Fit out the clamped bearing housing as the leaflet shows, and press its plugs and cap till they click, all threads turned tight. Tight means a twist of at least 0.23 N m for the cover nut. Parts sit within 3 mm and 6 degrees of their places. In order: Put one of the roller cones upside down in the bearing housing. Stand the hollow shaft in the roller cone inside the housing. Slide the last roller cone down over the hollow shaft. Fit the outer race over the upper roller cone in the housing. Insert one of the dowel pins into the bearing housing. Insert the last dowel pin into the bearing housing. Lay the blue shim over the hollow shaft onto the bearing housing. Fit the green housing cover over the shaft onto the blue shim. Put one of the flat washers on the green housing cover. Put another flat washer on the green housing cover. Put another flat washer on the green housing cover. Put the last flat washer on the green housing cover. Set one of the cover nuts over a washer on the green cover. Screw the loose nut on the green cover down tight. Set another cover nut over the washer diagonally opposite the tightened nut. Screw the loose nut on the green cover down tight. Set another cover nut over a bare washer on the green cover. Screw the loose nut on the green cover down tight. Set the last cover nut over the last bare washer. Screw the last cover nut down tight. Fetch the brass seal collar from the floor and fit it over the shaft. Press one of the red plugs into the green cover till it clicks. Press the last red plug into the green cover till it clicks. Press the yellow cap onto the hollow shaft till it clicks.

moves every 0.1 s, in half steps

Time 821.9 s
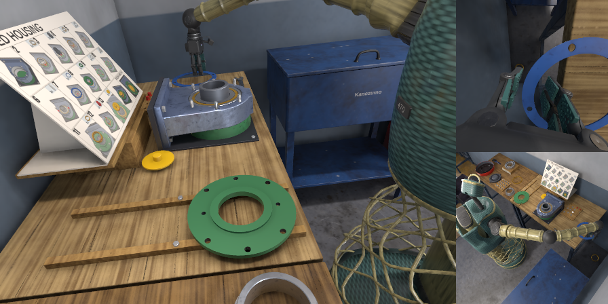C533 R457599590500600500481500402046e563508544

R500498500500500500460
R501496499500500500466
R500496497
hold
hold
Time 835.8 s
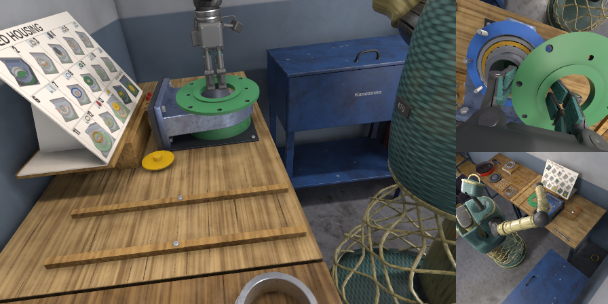C533 R487560434500600501509501400068e562468524

R485482608490502501500
R487488601e559552565
R487492593
R491498568
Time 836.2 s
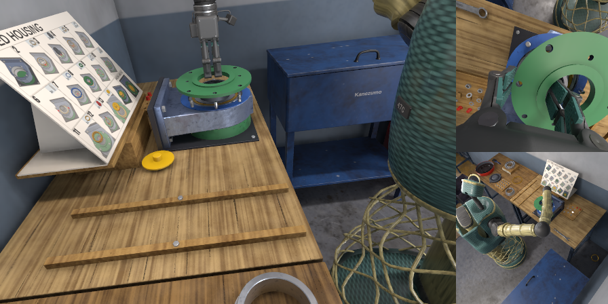C533 R483560460500600500508500400068e573476536

R494496541
R498492515
R501488501490500501500
hold
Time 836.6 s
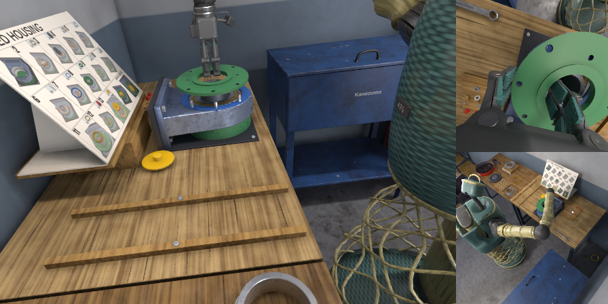C533 R482561465499600500508500400068e576478538

R502486496489500500500
R500486497489500500500
R500488497489500500500
R503488497489500500500
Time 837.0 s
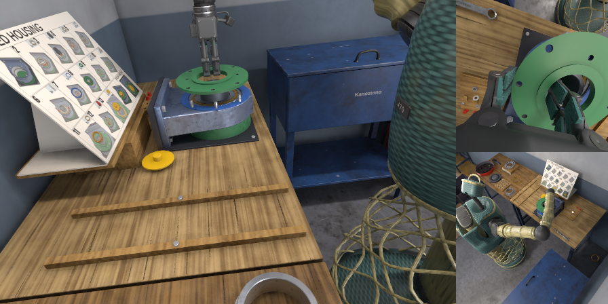C533 R482561465499600498508498400068e576479539

hold
R503488497
R500496497487498498500
R500504497486498497500
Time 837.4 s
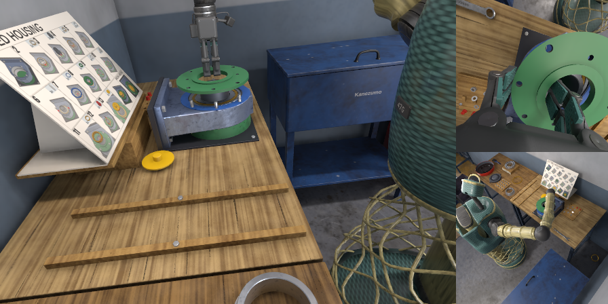C533 R482562465500600495509495401068e576480539

R501510499
R501508499492500500500
R503498497
hold
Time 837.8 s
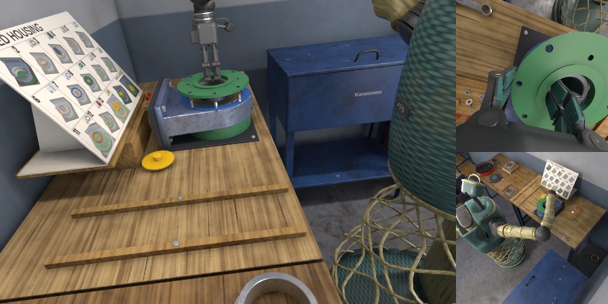C533 R482565466501600494509494401068e576481540

hold
hold
hold
R502488496492500500500
R503488494
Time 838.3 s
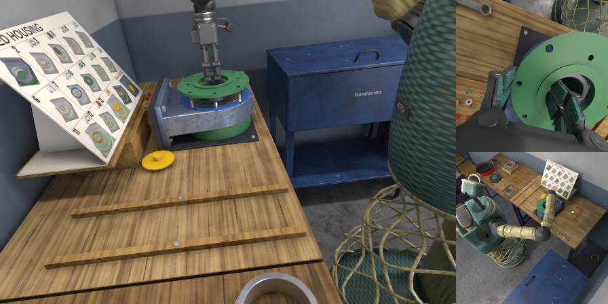C533 R482565466501600494509494401068e576481540

R506488495e500506500
R504486496e500506500
Re501512504
Re501512507
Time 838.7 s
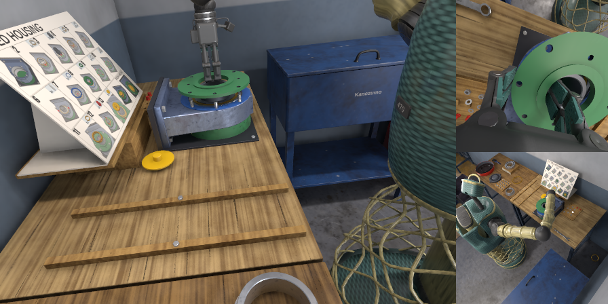C533 R483565465501600494509494401068e575481540

Re504510504
Re501508504
R502498496500500500512e498510504
R503498497e500512506
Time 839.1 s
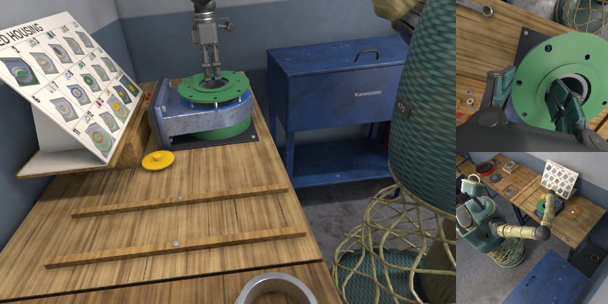C533 R483565465500600496509496401077e575480539

Re504512507
hold
hold
hold
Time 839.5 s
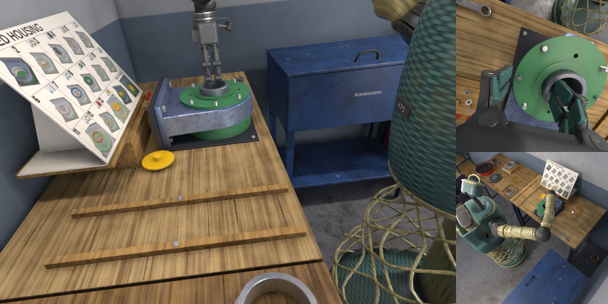C533 R483565465501600494509494401080e575482540

hold
hold
hold
hold
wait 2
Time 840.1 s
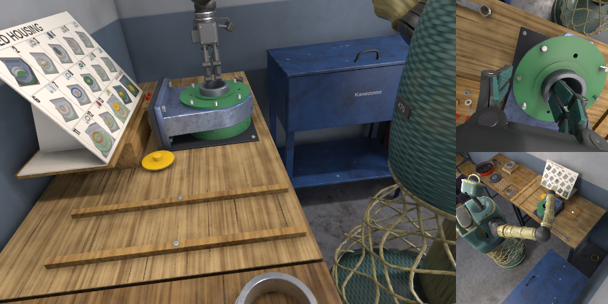C533 R483565465501600494509494401080e575482540

R500500500
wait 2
R499498499
R499496499
R497482500
R494464503500500500460
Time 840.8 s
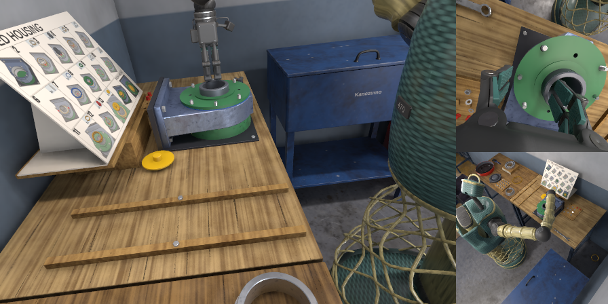C533 R482564465501600494509494401080e576481540

R472448517501500501460
R445444532503500500460
R417452546503500500473e467488479
R398462558503502500500e454496474
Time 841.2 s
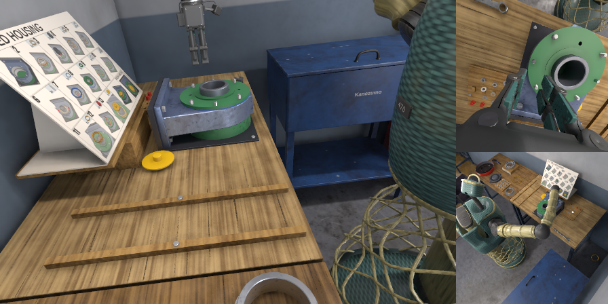C533 R471553472501600495509495401027e572478537

R391482565503502500500e443498468
R390500566504500502500e436506466
R395526561504500502500e433518469
R404550555504500502500e433528472
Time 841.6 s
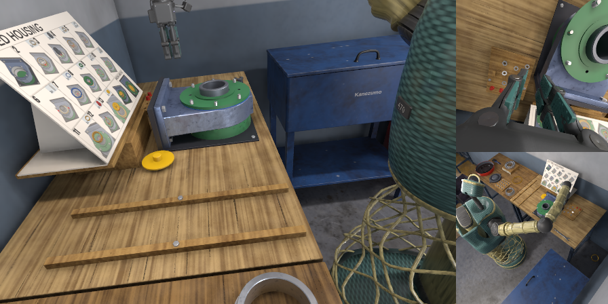C533 R448552486501600496508496400028e559480530

R422574548506500503500e442534478
R437592538e448542485
R456608526e457546491
R471614516503502503500e466546496
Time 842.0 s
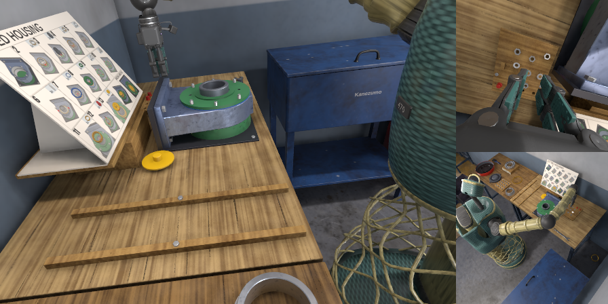C533 R434571494501600498508498400028e547488526

R487594507e477536499
R496564501501500501500e487526501
R501532499
R501512499
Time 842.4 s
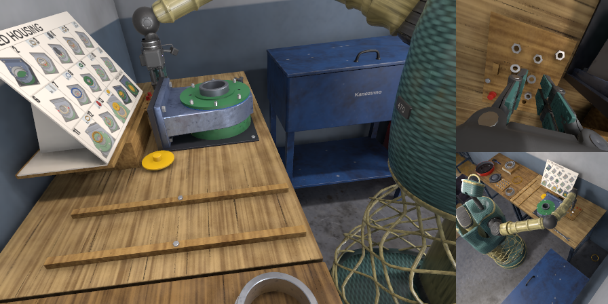C533 R432586495500600499508499400028e543494525

hold
hold
R501512499500500500496
R500526497
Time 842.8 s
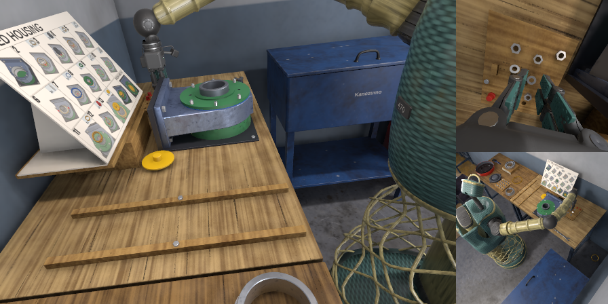C533 R432588495500600499508499400023e543495525

R500530497
R499524499
R501514499
R501504499501500501488
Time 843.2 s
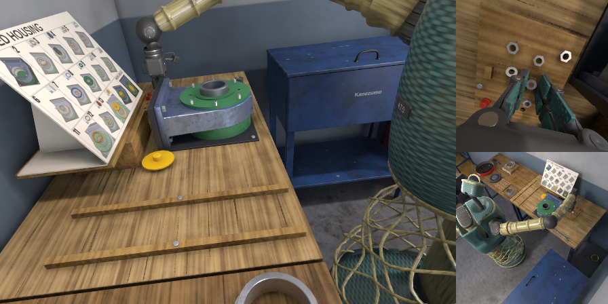C533 R432593495500600499508499400020e542496525

hold
R501498499500500500500
hold
hold
hold
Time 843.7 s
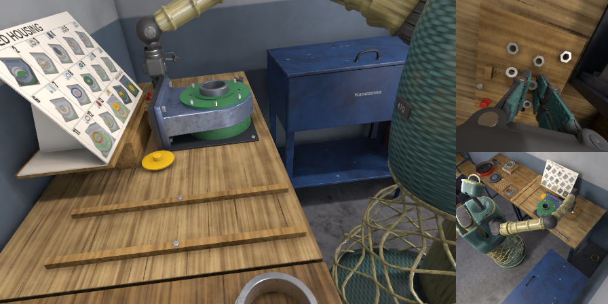C533 R432592495500600500508500400015e542496525

R502478496e506496503
R505452493e511484503
R515424486500498500500e521470505
R527406476500496500500e529458506
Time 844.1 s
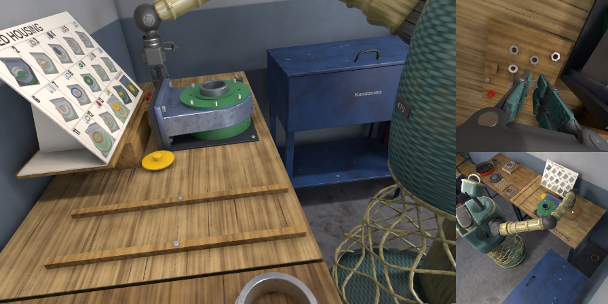C533 R433583494499600499509499400015e545493526

R538402465500490500500e535452506
R547406457501484499500e535456506
R555418450500482497500
R562428443499480499500
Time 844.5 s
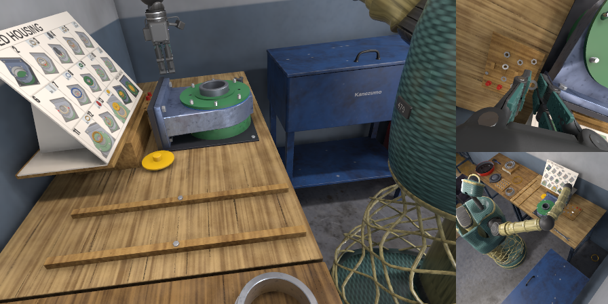C533 R444562484499600500520500402015e553483528

R571440435499478499500
R577452430499478499500e538476512
R580466427500480497500e533484513
R581478426500478497500e531486510
